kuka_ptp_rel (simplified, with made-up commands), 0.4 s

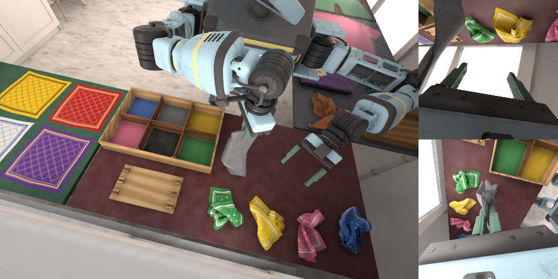R joints 129 5 -82 77 106 -102 139, 474 33 352, -1 2 -100, -90 -43 0, 8. L joints 122 76 -105 130 -115 35 -144, 495 233 238, 63 -49 -60, 56 82 -8, 89. Torso joints 446. Base. Camera 785 -43 793, -51 -4 -86, -22 97 9

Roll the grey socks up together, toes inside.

R: GRIP(7.7)
L: PTP_REL {A1 -2.82, A2 -2.13, A3 -0.85, A4 2.35, A5 -6.52, A6 -18.82, A7 -4.05}
